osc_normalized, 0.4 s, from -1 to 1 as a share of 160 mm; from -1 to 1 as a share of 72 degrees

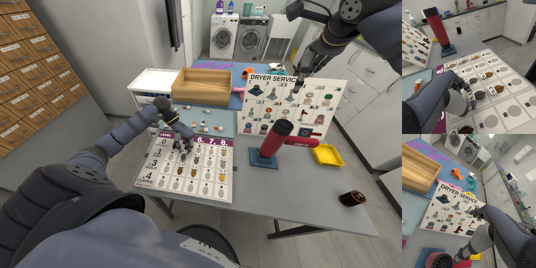R 622 -47 341, 0 0 -100, 100 0 0, 96, tips 15 -12 123, 21 106 124, 4 106 125, -13 107 122, -28 104 102. L 391 262 40, -39 -12 -91, -31 95 0, 9, tips 16 -30 124, 16 -64 125, 6 -45 63, -10 -43 56, -22 -42 51. Base. Head 27 49. Camera 120 36 550, 58 30 -75, 46 -89 0

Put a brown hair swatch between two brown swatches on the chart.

[0.000, 0.000, 0.000, 0.000, 0.000, 0.000, -1.00, 0.000, 0.000, 0.000, 0.000, 0.000, 0.000, 0.000, 0.000, 0.000, 0.000, 0.000, 0.000, 0.000, 0.000, 0.000, 0.000, 0.001, -0.024, -0.006, -0.003, 0.006, 1.00, 0.000, 0.000, 0.000, 0.000, 0.000, 0.000, 0.000, 0.000, 0.000, 0.000, 0.000, 0.000, 0.000, 0.000, 0.000, 0.000, 0.000, 0.000, 0.000, 0.000]
